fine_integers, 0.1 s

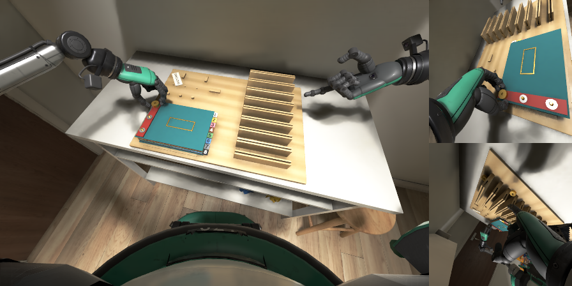R 499 -278 198, 19 95 26, 3 26 -97, 56, tips 17 21 106, 27 143 97, 6 40 64, -10 38 59, -21 38 54. L 498 212 66, -1 -1 -100, -42 91 0, 29, tips 15 -25 124, 24 -69 126, 6 -69 125, -10 -40 66, -22 -39 59. Base. Head 1 52. Camera 132 2 446, 49 1 -87, 2 -100 0
49858,-27833,19798,-13010,1414,-1544,5551,1674,2117,10596,2683,14318,9716,553,4020,6390,-967,3767,5917,-2097,3756,5410,49842,21221,6608,6800,-30578,71,2855,1519,-2501,12404,2386,-6857,12578,634,-6856,12539,-976,-4005,6590,-2162,-3912,5912,0,0,0,242,9153

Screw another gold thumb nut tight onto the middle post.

49876,-27628,19282,-13188,1438,-1532,5551,1678,2113,10592,2724,14339,9729,550,3993,6457,-997,3773,5954,-2040,3746,5415,49825,21224,6627,6801,-30576,68,2901,1562,-2480,12438,2382,-6850,12579,636,-6836,12532,-979,-3988,6591,-2143,-3913,5916,0,-1,-2,252,9137
